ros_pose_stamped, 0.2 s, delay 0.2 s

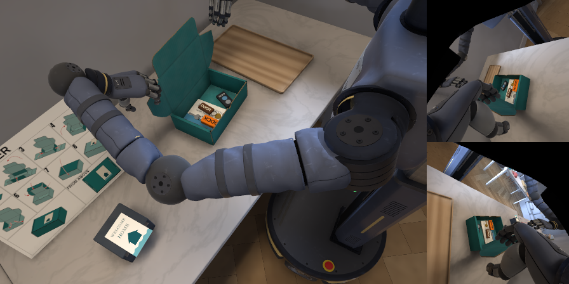R 593 -213 248, 23 23 -95, -62 78 3, 54, tips 15 13 124, 21 81 125, 4 82 125, -13 82 122, -27 84 109. L 600 214 247, 21 -23 -95, 66 75 -4, 54, tips 15 -12 125, 21 -81 125, 4 -81 126, -12 -81 121, -28 -84 110. Base. Camera 115 508 811, 36 -40 -84, -86 -50 -13
right_pose: {position: {x: 0.5929, y: -0.2126, z: 0.2477}, orientation: {x: -0.324, y: 0.931, z: 0.071, w: 0.150}}
right_gripper: {position: 0.0536}
right_thumb: {thumb_x: 0.0147, thumb_y: 0.0128, thumb_z: 0.1245}
right_index: {index_x: 0.0214, index_y: 0.0813, index_z: 0.1252}
right_middle: {middle_x: 0.0041, middle_y: 0.0815, middle_z: 0.1255}
right_ring: {ring_x: -0.0128, ring_y: 0.0818, ring_z: 0.1216}
right_little: {little_x: -0.0272, little_y: 0.0841, little_z: 0.1093}
left_pose: {position: {x: 0.5998, y: 0.2142, z: 0.2475}, orientation: {x: 0.344, y: 0.926, z: -0.072, w: 0.141}}
left_gripper: {position: 0.0535}
left_thumb: {thumb_x: 0.0154, thumb_y: -0.0124, thumb_z: 0.1246}
left_index: {index_x: 0.0211, index_y: -0.0810, index_z: 0.1254}
left_middle: {middle_x: 0.0035, middle_y: -0.0808, middle_z: 0.1258}
left_ring: {ring_x: -0.0123, ring_y: -0.0813, ring_z: 0.1212}
left_little: {little_x: -0.0276, little_y: -0.0835, little_z: 0.1095}
base: {forward: 0.0000, left: 0.0000, turn_left: 0.000}

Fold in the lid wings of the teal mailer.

right_pose: {position: {x: 0.5995, y: -0.1728, z: 0.2185}, orientation: {x: -0.350, y: 0.921, z: 0.075, w: 0.155}}
right_gripper: {position: 0.0538}
right_thumb: {thumb_x: 0.0148, thumb_y: 0.0126, thumb_z: 0.1245}
right_index: {index_x: 0.0214, index_y: 0.0815, index_z: 0.1252}
right_middle: {middle_x: 0.0041, middle_y: 0.0816, middle_z: 0.1255}
right_ring: {ring_x: -0.0128, ring_y: 0.0814, ring_z: 0.1217}
right_little: {little_x: -0.0273, little_y: 0.0842, little_z: 0.1093}
left_pose: {position: {x: 0.6050, y: 0.1750, z: 0.2178}, orientation: {x: 0.371, y: 0.914, z: -0.074, w: 0.148}}
left_thumb: {thumb_x: 0.0155, thumb_y: -0.0128, thumb_z: 0.1245}
left_index: {index_x: 0.0211, index_y: -0.0804, index_z: 0.1254}
left_middle: {middle_x: 0.0035, middle_y: -0.0809, middle_z: 0.1257}
left_ring: {ring_x: -0.0122, ring_y: -0.0807, ring_z: 0.1212}
left_little: {little_x: -0.0277, little_y: -0.0834, little_z: 0.1095}
base: {forward: -0.0001, left: 0.0000, turn_left: 0.000}
